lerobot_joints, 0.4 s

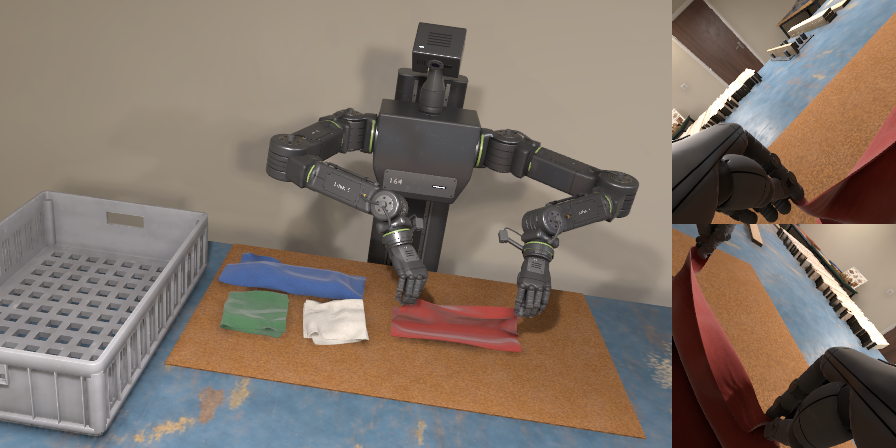R joints 91 27 -95 92 65 -50 40, 595 -1 83, 7 5 -100, 82 57 9, 0, tips 12 32 105, 17 42 105, 2 38 105, -10 39 103, -23 40 91. L joints 85 60 -89 109 51 -54 53, 587 227 87, 17 -3 -99, -97 15 -17, 0, tips 11 -46 102, 19 -39 104, 2 -38 105, -10 -38 102, -23 -40 92. Torso joints 619. Base. Camera 1856 -92 807, -91 -6 -41, -11 99 10
{"right_j1.pos": 90.9, "right_j2.pos": 27.4, "right_j3.pos": -95.3, "right_j4.pos": 91.9, "right_j5.pos": 64.9, "right_j6.pos": -49.9, "right_j7.pos": 40.0, "right_grip.pos": 0, "right_thumb_x.pos": 12.0, "right_thumb_y.pos": 32.0, "right_thumb_z.pos": 104.8, "right_index_x.pos": 17.5, "right_index_y.pos": 41.7, "right_index_z.pos": 105.4, "right_middle_x.pos": 2.2, "right_middle_y.pos": 38.2, "right_middle_z.pos": 104.9, "right_ring_x.pos": -10.3, "right_ring_y.pos": 38.6, "right_ring_z.pos": 102.6, "right_little_x.pos": -23.2, "right_little_y.pos": 39.5, "right_little_z.pos": 91.4, "left_j1.pos": 85.2, "left_j2.pos": 59.5, "left_j3.pos": -89.2, "left_j4.pos": 108.8, "left_j5.pos": 50.9, "left_j6.pos": -54.1, "left_j7.pos": 53.2, "left_grip.pos": 0, "left_thumb_x.pos": 10.9, "left_thumb_y.pos": -46.5, "left_thumb_z.pos": 102.2, "left_index_x.pos": 18.5, "left_index_y.pos": -38.6, "left_index_z.pos": 104.1, "left_middle_x.pos": 2.4, "left_middle_y.pos": -37.5, "left_middle_z.pos": 105.0, "left_ring_x.pos": -10.1, "left_ring_y.pos": -37.8, "left_ring_z.pos": 102.5, "left_little_x.pos": -22.7, "left_little_y.pos": -39.9, "left_little_z.pos": 91.5, "t1.pos": 619.1, "forward.pos": 0.0, "left.pos": 0.0, "turn_left.pos": 0.0}

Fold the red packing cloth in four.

{"right_j1.pos": 90.5, "right_j2.pos": 24.5, "right_j3.pos": -94.4, "right_j4.pos": 84.2, "right_j5.pos": 68.6, "right_j6.pos": -48.6, "right_j7.pos": 33.9, "right_grip.pos": 0, "right_thumb_x.pos": 15.2, "right_thumb_y.pos": 55.6, "right_thumb_z.pos": 94.4, "right_index_x.pos": 16.2, "right_index_y.pos": 27.7, "right_index_z.pos": 99.4, "right_middle_x.pos": 3.7, "right_middle_y.pos": 32.8, "right_middle_z.pos": 101.7, "right_ring_x.pos": -10.3, "right_ring_y.pos": 39.1, "right_ring_z.pos": 102.6, "right_little_x.pos": -23.1, "right_little_y.pos": 39.5, "right_little_z.pos": 91.4, "left_j1.pos": 85.5, "left_j2.pos": 55.9, "left_j3.pos": -88.7, "left_j4.pos": 101.4, "left_j5.pos": 53.9, "left_j6.pos": -51.9, "left_j7.pos": 47.9, "left_grip.pos": 0, "left_thumb_x.pos": 15.1, "left_thumb_y.pos": -61.0, "left_thumb_z.pos": 94.3, "left_index_x.pos": 15.7, "left_index_y.pos": -28.4, "left_index_z.pos": 98.8, "left_middle_x.pos": 3.9, "left_middle_y.pos": -33.0, "left_middle_z.pos": 102.6, "left_ring_x.pos": -10.1, "left_ring_y.pos": -38.2, "left_ring_z.pos": 102.5, "left_little_x.pos": -23.1, "left_little_y.pos": -40.3, "left_little_z.pos": 91.8, "t1.pos": 619.1, "forward.pos": 0.0, "left.pos": 0.0, "turn_left.pos": 0.0}
